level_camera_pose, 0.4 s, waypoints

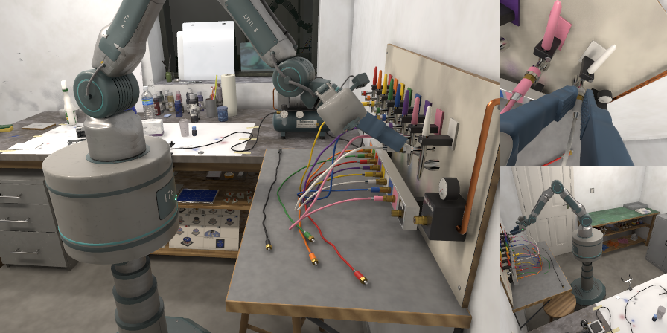R 285 249 699, 80 51 -33, -19 -31 -93, 11. Base. Camera 1363, -2 38 92, 100 4 0
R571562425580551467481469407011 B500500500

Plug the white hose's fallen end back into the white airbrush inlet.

R571562425580551467481469407021
